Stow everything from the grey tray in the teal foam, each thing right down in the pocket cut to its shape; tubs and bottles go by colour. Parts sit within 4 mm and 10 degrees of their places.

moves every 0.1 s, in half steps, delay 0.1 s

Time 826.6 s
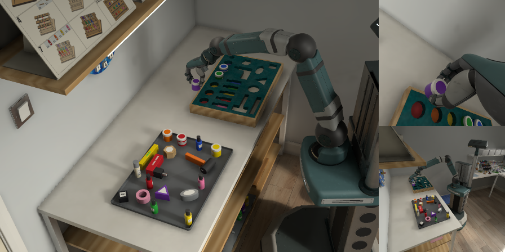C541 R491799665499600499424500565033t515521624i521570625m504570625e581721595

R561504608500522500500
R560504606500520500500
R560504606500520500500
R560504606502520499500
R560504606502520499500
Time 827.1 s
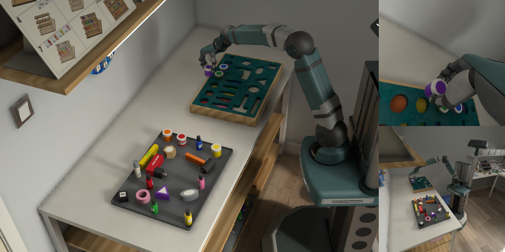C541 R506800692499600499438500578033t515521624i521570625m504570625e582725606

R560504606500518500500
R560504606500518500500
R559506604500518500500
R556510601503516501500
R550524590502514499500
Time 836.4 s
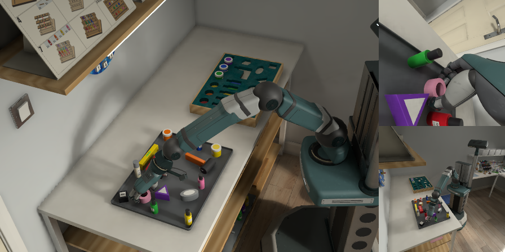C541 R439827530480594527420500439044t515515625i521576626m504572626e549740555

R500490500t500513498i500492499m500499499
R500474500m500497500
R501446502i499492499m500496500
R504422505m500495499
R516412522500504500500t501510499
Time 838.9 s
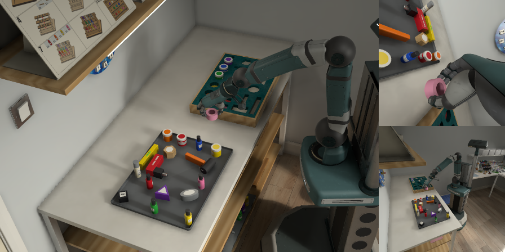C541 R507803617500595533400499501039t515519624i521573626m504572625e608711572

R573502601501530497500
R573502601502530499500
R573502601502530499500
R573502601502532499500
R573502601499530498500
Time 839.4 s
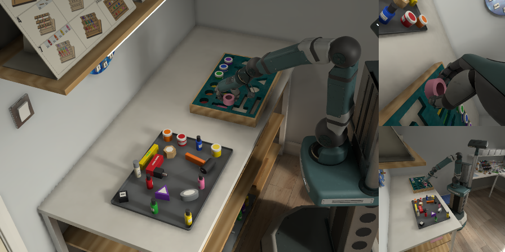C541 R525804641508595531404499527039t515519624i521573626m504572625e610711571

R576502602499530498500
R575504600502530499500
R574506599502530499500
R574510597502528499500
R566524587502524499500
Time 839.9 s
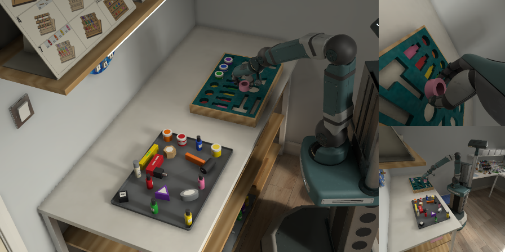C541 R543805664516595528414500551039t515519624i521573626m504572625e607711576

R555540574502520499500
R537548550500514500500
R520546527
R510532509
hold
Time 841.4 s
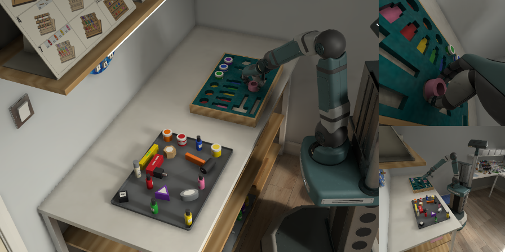C541 R551817675517595525422498562039t515519624i521573626m504572625e602713586

R500512500
R500510500
hold
hold
hold
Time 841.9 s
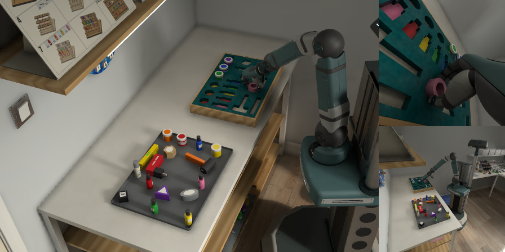C541 R551819675517595525422498562039t515519624i521573626m504572625e601713587

R500498500t500507499i500495499m500498500
R500496500t500502500i500499500m500499500
Rt500498500i500502500m500502500
Rt500496500i500504500m500504500
Rt500494500i500508500m500507500
Rt500491500i500510500m500510500
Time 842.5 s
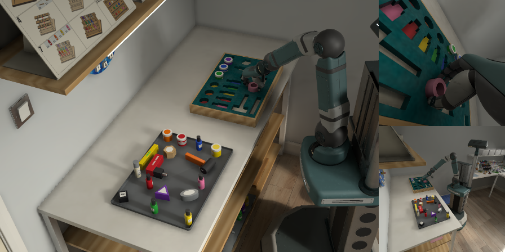C541 R551818675517595525422498562047t515515625i521577626m504577625e602713586

Rt500494500
Rt500497500i500503500
R500498500
R499484498500500500500
R496466495t500505500i500496500m500495500
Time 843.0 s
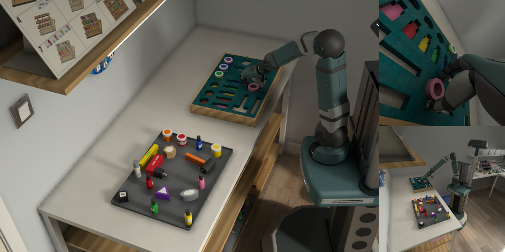C541 R551817675517595525422498562060t515509625i521584626m504584625e602713586

R481454477498496501500
R462452459499490503500i500496500
R443464436497484503500t500504500m500499500
R429480422495480504500t500501500
R422492414495478504500t500503500i500497500m500498500
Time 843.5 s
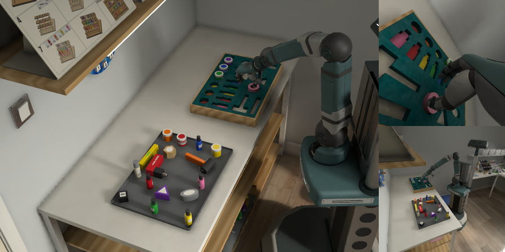C541 R543808665514596525417498556050t515514625i521580626m504580625e605712578

R418498411495478504500t500499500i500499500m500499500
R418500409492478503500t500499500
R415502407492478503500t500499500i500501500m500501500
R415500407495478504500
R415500407495478504500
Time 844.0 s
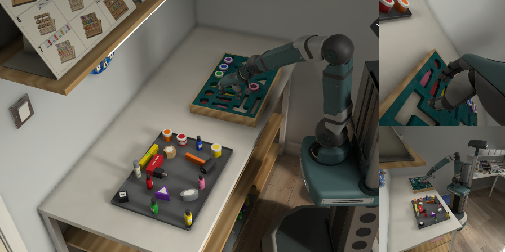C541 R521807641506597522407497537050t515514625i521579626m504579625e605711575

R417500407492478503500
R414502406492478503500
R416500405494478502500
R417500407494480502500
R417500407492482503500
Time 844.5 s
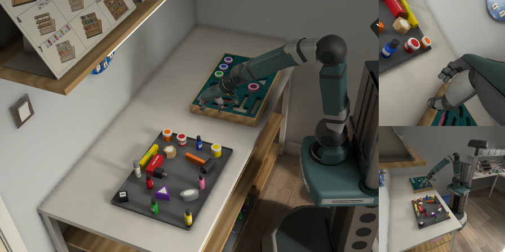C541 R502807621502598519402498521050t515514625i521579626m504579625e601712575

R417502407492482503500
R416500405494482500500
R416500405494484500500
R417500407494484500500
R419500406494486502500
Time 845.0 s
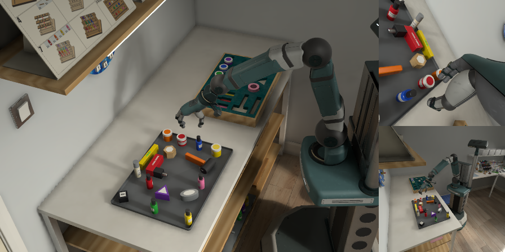C541 R479807596499599513400498504050t515514625i521579626m504579625e586715575

R419500406494488502500
R417502407494488500500
R418502409494488500500
R420500408494490500500
R420500408494490500500
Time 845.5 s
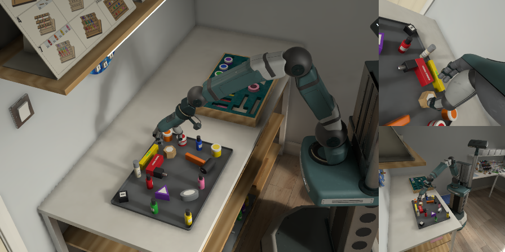C541 R461807576498600509400499494050t515514625i521579626m504579625e573720573

R420500408494492500500
R420500410494492500500
R420500410494494500500
R421502412494494500500
R421506412496494499500
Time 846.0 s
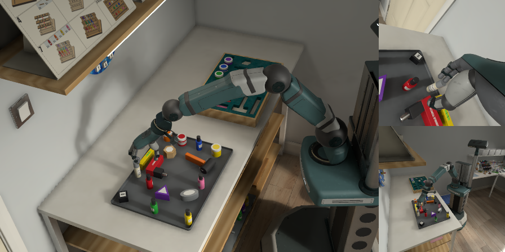C541 R438807551499600503401500487050t515514625i521579626m504579625e553735565

R425512417496494499500
R431522421496496499500
R443538436496498499500
R456552450496498501500
R475554471
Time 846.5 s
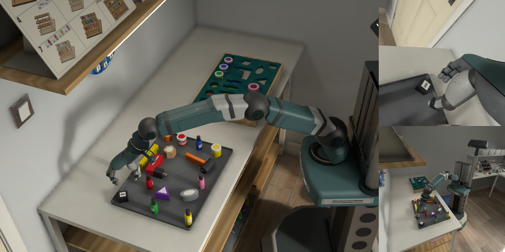C541 R422814533501600500401501484050t515514625i521579626m504579625e537757557

R489544487
R497524497
hold
R500502500
hold
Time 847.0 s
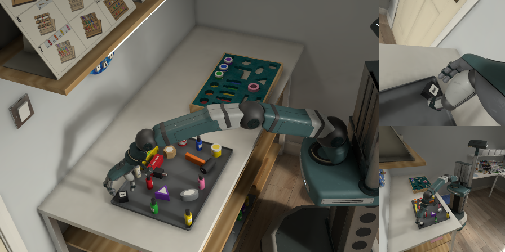C541 R421821531500600499401500483050t515514625i521579626m504579625e535760556

hold
R500510500499502498500
R498522501497504499500t500505500i500495500m500495500
R498530501
R499526503t500505500i500494500m500495500
R501516502t500505500i500496500m500496500
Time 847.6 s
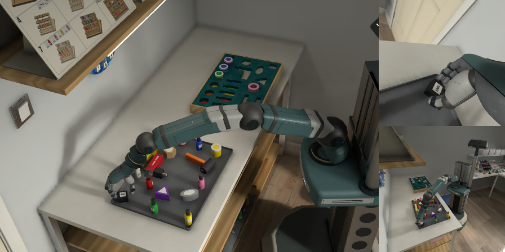C541 R420826531501600498401500485041t515519625i521574626m504575625e534762556

Rt500504499i500496499m500499500
R503500501496504499500t500502500i500499500m500498500
R507498502491512499500t500503500i500498500
R510498503485520499500t499500500i500501500
R510500505478528499500
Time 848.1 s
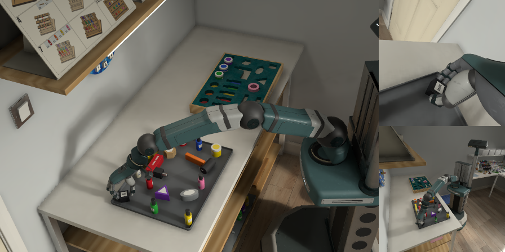C541 R421826531501600494400500491033t515523624i521571626m504572625e535760556

R511500507473538501500t500499500
R513502506467542502500
R513502506463544505500
R510504505463542509500
R508504505465538510500
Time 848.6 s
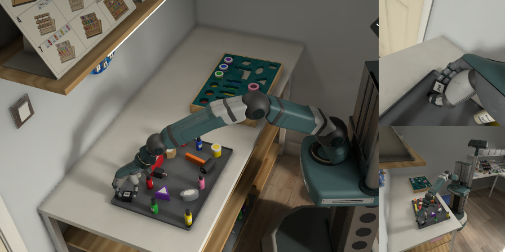C541 R424827532489593465404500529035t515522624i521572625m504572625e540750559

R506504504470532511500
R502504506476522509500
R501502504484514508500t500505500i500496500m500495500
R501500502491508505500
Rt500501500i500495500m499500500
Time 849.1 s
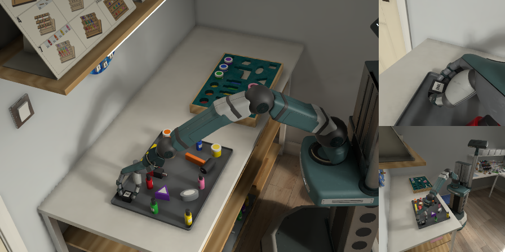C541 R424827532475583451411500546031t515523625i521570625m504570626e543746559

Rt500503500i500499500m500499500
Rt500507498i500498499m500498499
Rt501512498i500496499m500496499
Rt501512497i500494498m500495498
hold
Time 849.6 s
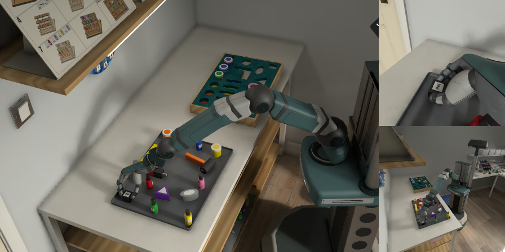C541 R424827532475583451411500546030t516525624i521569625m504570625e543746559

Ri500493499
Rt500511498
hold
R500498500
R500486500
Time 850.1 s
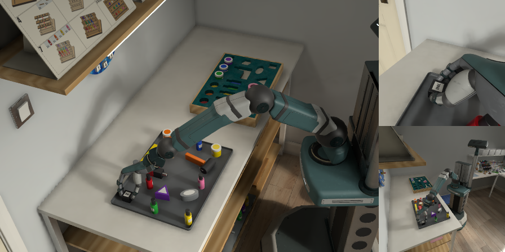C541 R424827532475583451411500546030t515524625i521568625m504570625e543746559

R501468502
R507442508
R515424518500502500500
R533422539500506500500
R552434560500508500500
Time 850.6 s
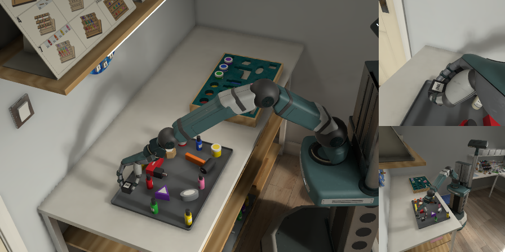C541 R427813536473583451412500548030t515524625i521568625m504570625e549738562

R565452574500510500500
R571466583500512500500
R572480587501512497500
R575490588502514499500
R575496588500514500500
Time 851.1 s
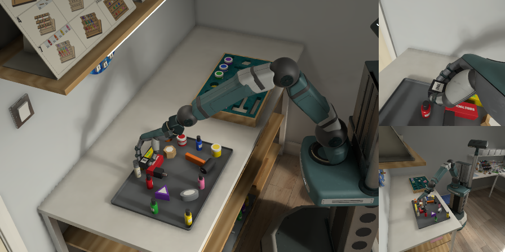C541 R445804557468583455418499557030t515524625i521568625m504570625e566724569

R575498590500516500500
R575500590501516497500
R575500590502516499500
R575500590502518499500
R575500590500518500500
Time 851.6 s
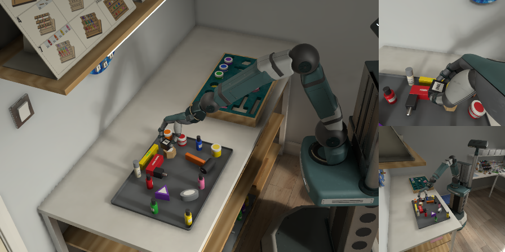C541 R464804579461583460427498568030t515524625i521568625m504570625e582716574

R575502590500520500500
R573500590500520500500
R573500590502522499500
R575500590502522499500
R576500592502522499500
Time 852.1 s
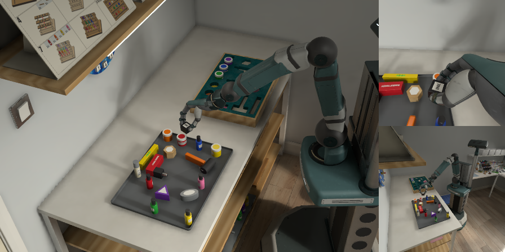C541 R483804601454583468440498580030t515524625i521568625m504570625e596713575

R576500592502524499500
R576500592500526500500
R576500592500526500500
R576500592501526497500
R576500592501526497500
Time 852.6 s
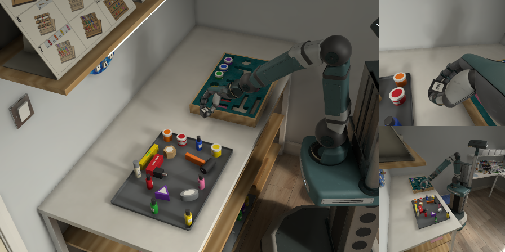C541 R500804621448583478457498590030t515524625i521568625m504570625e604712574

R577500593502528499500
R577498593502528499500
R578500593502528499500
R578500591502528499500
R578500591502528499500
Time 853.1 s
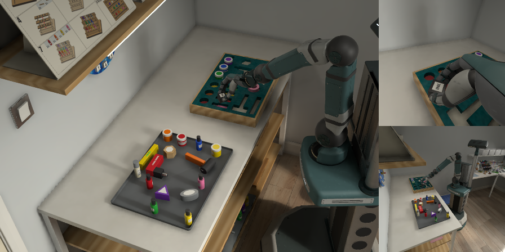C541 R520804646444583492483497598030t515524625i521568625m504570625e609711572

R578500593502528499500
R577500593502528499500
R578500593502528499500
R578500593502526499500
R580500592502526499500
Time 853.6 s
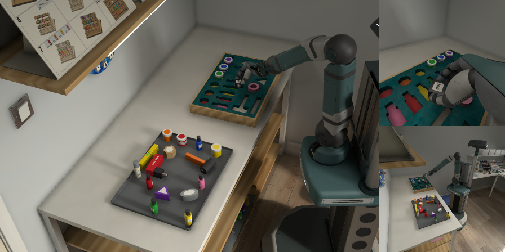C541 R539804668444583506506497600030t515524625i521568625m504570625e607711576

R578498593502524499500
R580500592502524499500
R580500590502524499500
R580500590502522499500
R578500591502522499500i499493498m501496499
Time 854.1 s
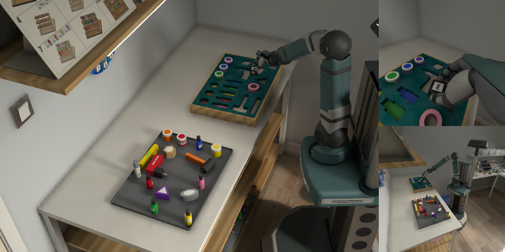C541 R556803689447583517525496597030t515524625i521568625m504570625e606712583

R578500593500522500500
R577504589500520500500
R576512585502518499500
R565528572502514499500
R551542558502510499500
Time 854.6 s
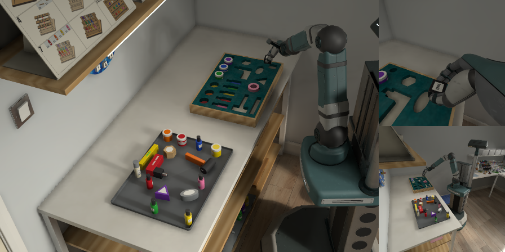C541 R576806712451583527542496591030t515524625i521568625m505570625e606716599

R533546537502506499500
R519542517
R508526504
hold
R502502499500500500500
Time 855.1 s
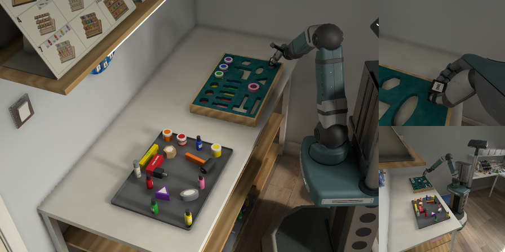C541 R580814717452583529544495590030t515524625i521568625m505570625e605720607

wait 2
R498502501
R496508501501502502500
R496512501
R498512501
R500510500500500500500
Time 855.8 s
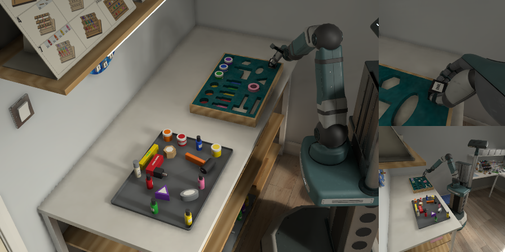C541 R579816717451582529545495589030t515524625i521568625m505570625e605720608

R500512500
R500510500
hold
hold
hold
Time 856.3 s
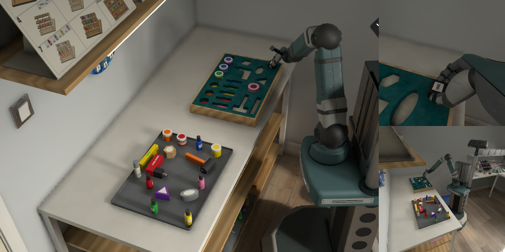C541 R579818717451582529545495589030t515524625i521568625m505570625e605721609

R500498500t501506499i500497499m500498500
R500496500t500501500i500499500m500499500
Rt500498500i500502500m500502500
Rt500496500i500504500m500504500
Rt500492500i500508500m500508500
Rt500494500m500505500
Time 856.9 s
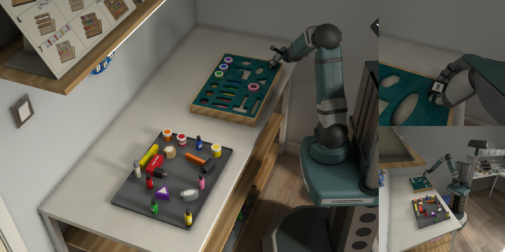C541 R579817717451582529545495589036t515521625i521572625m505573626e605721609

Ri500504500
R500496500t500500499
R499482498
R496466495t500504500i500496500m499496500
R482454481499494498500t500505500i500498500m499498500
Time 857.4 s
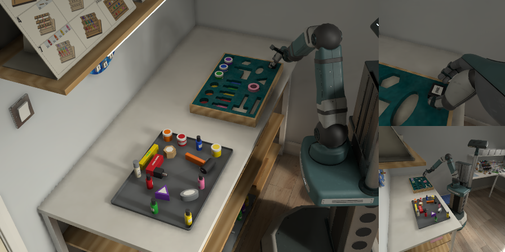C541 R579815717451582529545495589045t515517624i521577625m505577626e605719606

R463450462498488494500t500503500i500497500m500497500
R442460440497480492500t500503500i500498500
R426474427498476490500t500499500i501500500m500499500
R420486421498472490500t500503500i500498500m500498500
R417492418498470490500t500499500i500499500m500499500
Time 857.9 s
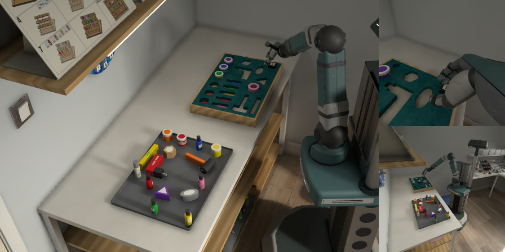C541 R567806704452585521531494595037t515521624i521574625m504573625e605715593

R414494416498470490500
R412494417499468492500t500499500m500501500
R412494417501468491500
R413496414501466491500
R413494414500466489500
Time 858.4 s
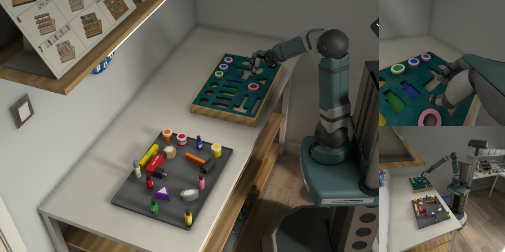C541 R547804683456589509504492600037t515521624i521572625m504573626e605712583

R412494415498466490500
R412494415501464491500
R411494413501464491500
R410494411501464491500
R411494413502464493500
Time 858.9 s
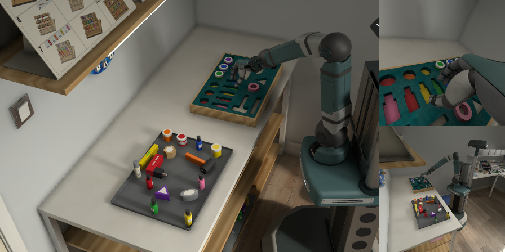C541 R527803661464593497472492596037t515521624i521572625m504573626e604712578

R411494413504462492500
R412494411504462492500
R411496409504462492500
R412496411504464492500
R412496411504464492500
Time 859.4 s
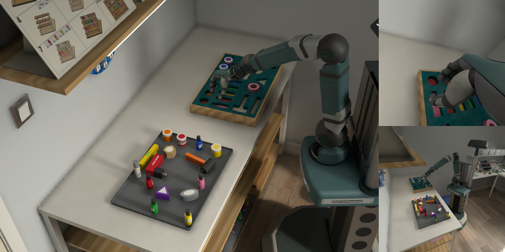C541 R506802640473596491443492581037t515521624i521572625m504573626e601712577

R412494411504464494500
R411494409504464494500
R411494409504466494500
R413496408504466494500
R414496410506466494500
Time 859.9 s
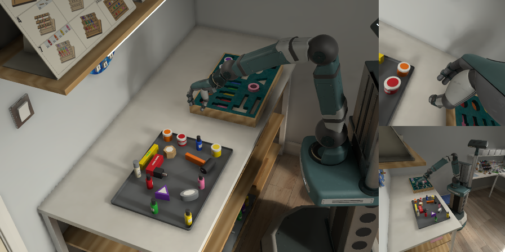C541 R485800618483598488420494560037t515521624i521572625m504573626e591714578

R413496408507468495500
R413496408507468495500
R415496407507470495500
R416494409507470495500
R416494409507472495500
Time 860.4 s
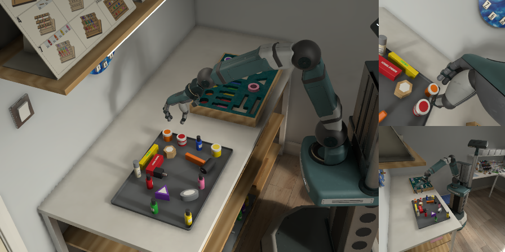C541 R464799596492599491406496535037t515521624i521572625m504573626e576719577

R418496409508472497500
R418496409506474498500
R418496411508474497500
R420498414508474497500
R424506415506476498500
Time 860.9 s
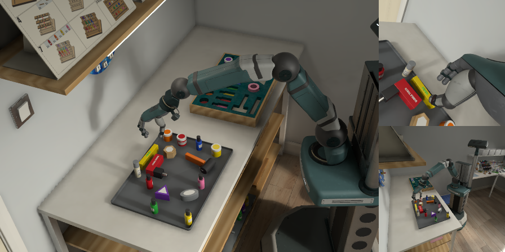C541 R444798575498600496401498511037t515521624i521572625m504573626e558729572

R435522426506480498500
R449536442504486499500
R471542466502492499500
R488538485
R499522496
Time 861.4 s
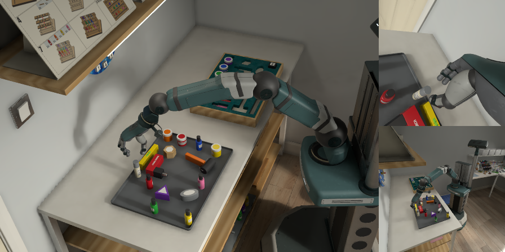C541 R431805560501600500400501497037t515521624i521572625m504573626e547740568

hold
hold
R501512497
R502526495501498502500m500499500
R502542495t500504500i500498500m500498500
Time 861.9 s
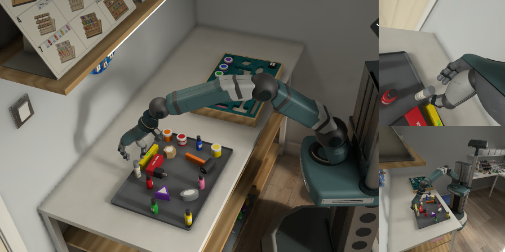C541 R431809560500600500400500497037t515521624i521572625m504573626e547741568

R502546495i500496500m500495500
R501544497t500505500i500495500m500495500
R500532500t500504500i500495500m500494500
R500518500t500504500i500495500m500494500
Rt500504500i500495500m500494500
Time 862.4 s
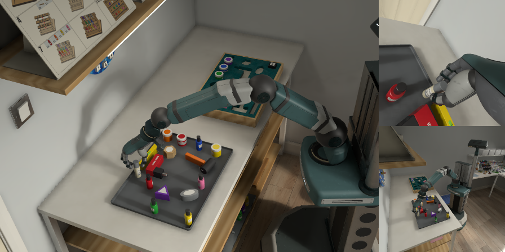C541 R431818559499600500400499496026t515526624i521567625m504567626e545742567

Rt500504500i500495500m500494500
Rt500504500i500495500m500494500
Rt500499500i500495500m500494500
Rt500502499i500499499m500499499
R500498500t500507498i500498499m500499498
